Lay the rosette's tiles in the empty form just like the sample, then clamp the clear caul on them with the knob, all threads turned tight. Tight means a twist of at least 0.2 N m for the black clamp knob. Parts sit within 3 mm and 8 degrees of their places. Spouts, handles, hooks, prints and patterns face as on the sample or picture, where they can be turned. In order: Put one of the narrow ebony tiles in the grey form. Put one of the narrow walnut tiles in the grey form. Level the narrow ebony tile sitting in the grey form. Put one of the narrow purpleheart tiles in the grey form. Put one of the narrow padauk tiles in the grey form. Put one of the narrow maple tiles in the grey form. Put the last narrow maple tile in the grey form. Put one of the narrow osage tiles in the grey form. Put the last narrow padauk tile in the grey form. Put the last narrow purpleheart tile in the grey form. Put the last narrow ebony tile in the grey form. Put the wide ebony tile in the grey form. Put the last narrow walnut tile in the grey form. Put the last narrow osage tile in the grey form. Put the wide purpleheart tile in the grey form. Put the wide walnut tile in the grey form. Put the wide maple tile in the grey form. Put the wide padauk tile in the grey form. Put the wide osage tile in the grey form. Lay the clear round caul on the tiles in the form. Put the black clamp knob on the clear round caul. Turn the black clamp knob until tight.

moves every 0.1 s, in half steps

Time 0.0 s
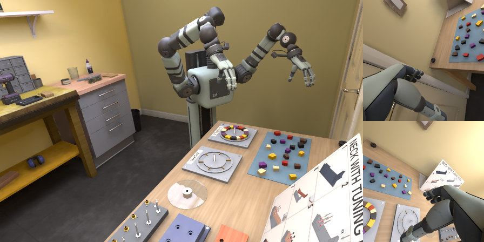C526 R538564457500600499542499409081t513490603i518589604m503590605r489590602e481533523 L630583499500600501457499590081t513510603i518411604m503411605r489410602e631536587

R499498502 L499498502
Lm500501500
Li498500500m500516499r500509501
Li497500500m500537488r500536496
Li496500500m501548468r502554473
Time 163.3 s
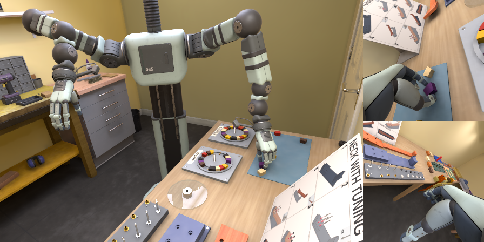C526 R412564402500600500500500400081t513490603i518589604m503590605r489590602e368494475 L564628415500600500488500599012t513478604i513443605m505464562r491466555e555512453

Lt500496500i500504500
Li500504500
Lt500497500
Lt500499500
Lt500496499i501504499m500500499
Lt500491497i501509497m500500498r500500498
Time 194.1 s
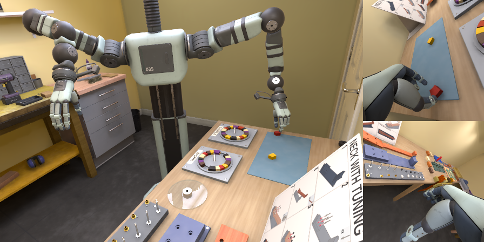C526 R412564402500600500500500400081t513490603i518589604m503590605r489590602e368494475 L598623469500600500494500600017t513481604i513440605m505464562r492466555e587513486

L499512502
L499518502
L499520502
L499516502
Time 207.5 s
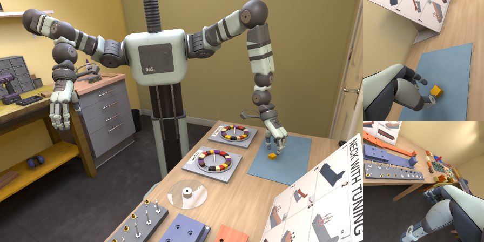C526 R412564402500600500500500400081t513490603i518589604m503590605r489590602e368494475 L578622427500600500459500591016t513481604i513440605m506464562r492466555e562505460

hold
hold
hold
hold
L499506502
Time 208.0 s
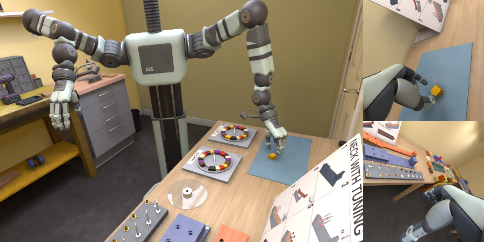C526 R412564402500600499500499400081t513490603i518589604m503590605r489590602e368494475 L578622427500600500459500591016t513481604i513440605m506464562r492466555e562506460

L499514502
L499520502
L501522503500502500500
L501516503
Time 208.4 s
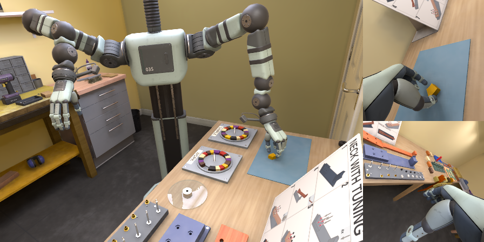C526 R412564402500600500500500400081t513490603i518589604m503590605r489590602e368494475 L578626427500600500460500592016t513481604i513440605m506464562r492466555e563509458

L499510502
hold
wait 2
Lt500497500i500503500
Lt500495500i500505500
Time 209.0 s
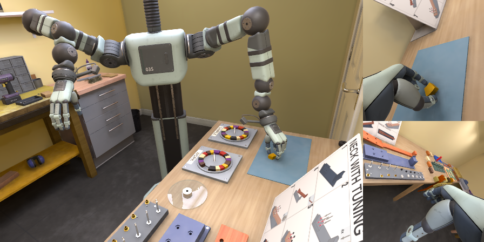C526 R412564402500600500500500400081t513490603i518589604m503590605r489590602e368494475 L578628427500600500460500592016t513480604i513441605m506464562r492466555e563511458

hold
Lt500496500i500505500
Lt499496500i500505500
Lt499496500i500505500
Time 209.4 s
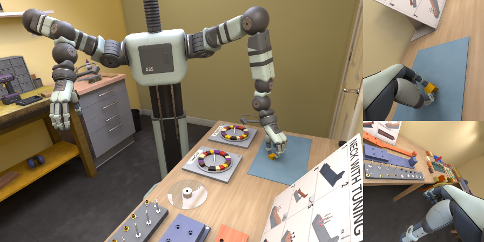C526 R412564402500600500500500400081t513490603i518589604m503590605r489590602e368494475 L578628427500600500460500592008t513476605i513446606m506464562r492466555e563511458

Lt500499500i500502500
Lt501494498i501506498r500500499
Lt501489496i502511496m500500498r500500497
Lt501486495i502514495m500500497
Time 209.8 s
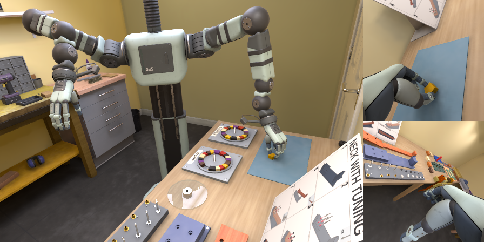C526 R412564402500600500500500400081t513490603i518589604m503590605r489590602e368494475 L578628427500600500460500592006t513474604i513448605m506464561r492466554e563511458

L499490502
L499476502t501486496m500500497r500500498
L483460500500484500500i502514495m500500497r500500498
L455446496500458500500r500500498
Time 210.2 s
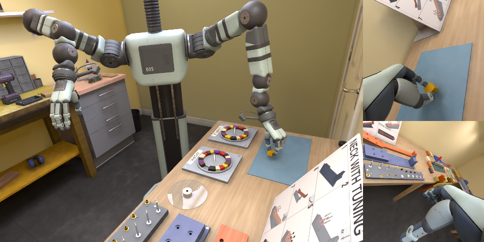C526 R412563402500600499500500400081t513490603i518589604m503590605r489590602e368494475 L576622427499600500453499588006t513474604i513448605m506464557r492466551e561506459

L434444493500440500500
L427452490500436500500m500500497r500500498
L426462488501434498500
L421468488501426498500
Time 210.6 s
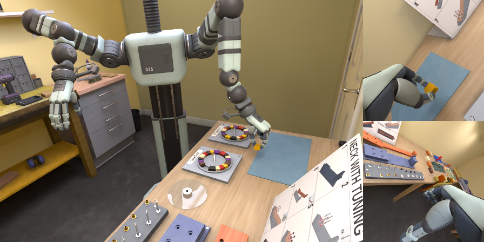C526 R412564402500600500500500400081t513490603i518589604m503590605r489590602e368494475 L560613424500600500418500557006t513474604i513448605m506463554r492466549e540498453

L415472488500420500500m500499498r500499498
L409478486500418500500
L407484487500416500500
L406492489500416500500
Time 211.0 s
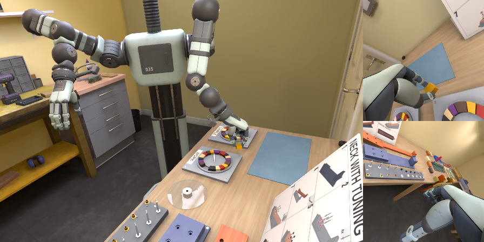C526 R412564402500600499500499400081t513490603i518589604m503590605r489590602e368494475 L541608420500600499400500500006t513474604i513448605m506462553r492465547e521499450

L405498486499418502500r500499499
L405510486499420502500
L409522488502422501500
L417538489502430501500
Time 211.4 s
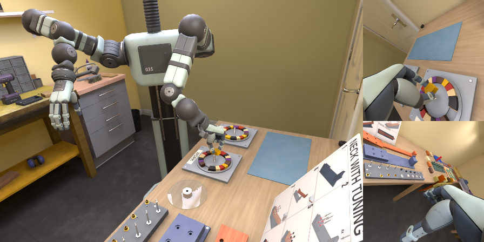C526 R412564402500600499500499400081t513490603i518589604m503590605r489590602e368494475 L521612417501600499416500445006t513474604i513448605m506462553r492464547e509512446

L429548489499444502500
L452546493499466502500
L475534497
L491518501
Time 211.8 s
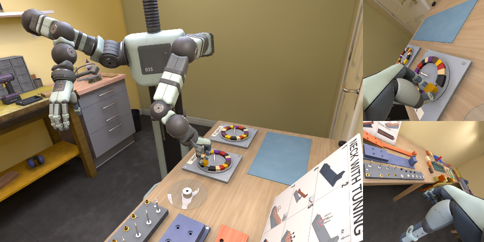C526 R412564402500600500500500400081t513490603i518589604m503590605r489590602e368494475 L511620415501600499429500429006t513474604i513448605m506462553r492464547e502527445

hold
hold
hold
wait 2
L505498504
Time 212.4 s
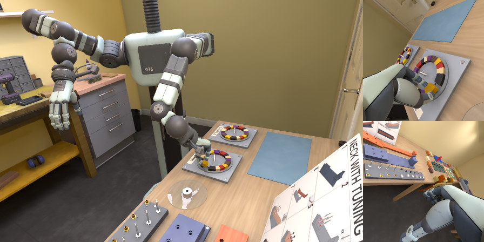C526 R412564402500600500500500400081t513490603i518589604m503590605r489590602e368494475 L511621415500600499429500429006t513474604i513448605m506462553r492464547e501528445

hold
L505498504
hold
hold
hold
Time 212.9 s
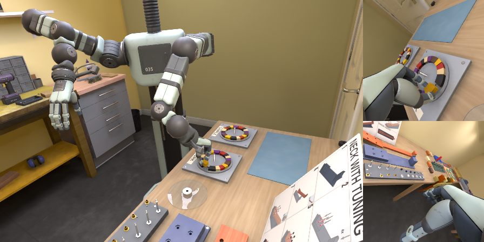C526 R412564402500600500500500400081t513490603i518589604m503590605r489590602e368494475 L511621415500600499429500429006t513474604i513448605m506462553r492464547e502528445

L505510504496500505500
L504518506492502510500
L506518507490502511500
L506514507490500511500
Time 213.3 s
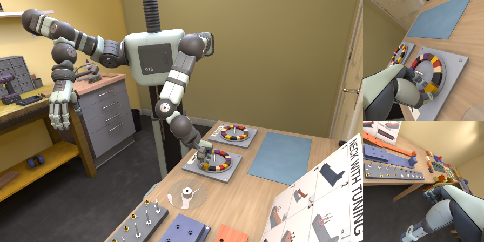C526 R412564402500600500500500400081t513490603i518589604m503590605r489590602e368494475 L512624415494600493429491430006t513474604i513448605m506462553r492464547e508526444

L507508509
L507504509
L505500508
L506500507
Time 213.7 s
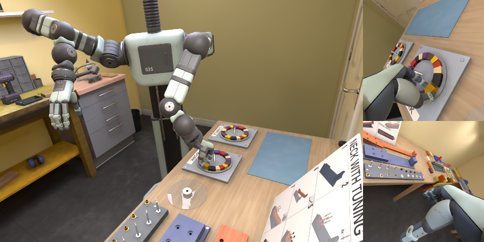C526 R412564402500600500500500400081t513490603i518589604m503590605r489590602e368494475 L513625416493599492429489430006t513474604i513448605m506462553r492464547e512525443

L505502504507500494500
L504506501513500488500
L500506500513500488500t502485496i502512496
L499504502508500490500
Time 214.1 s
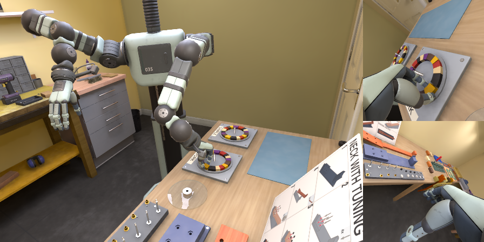C526 R411564402500600499500499400081t513490603i518589604m503590605r489590602e368494475 L513625416500600499429499430006t513475605i513449605m506463553r492464547e504530444

hold
hold
L503504503502500501500
hold
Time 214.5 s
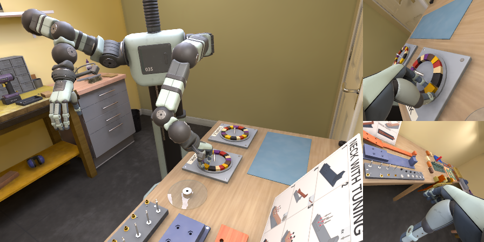C526 R412564402500600499500499400081t513490603i518589604m503590605r489590602e368494475 L512625416501600500429501430006t513474605i513449605m506463553r492464547e502532445

hold
L501500503500500500500
hold
L503500503
hold
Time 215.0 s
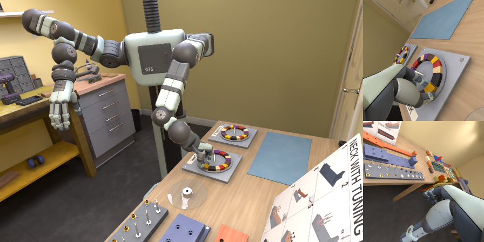C526 R412564402500600500500500400081t513490603i518589604m503590605r489590602e368494475 L512625416501600500429501430006t513474605i513448605m506463553r492464547e502532445

L501498503
hold
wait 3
Lt501493498i501506498
Lt500501500i500499500
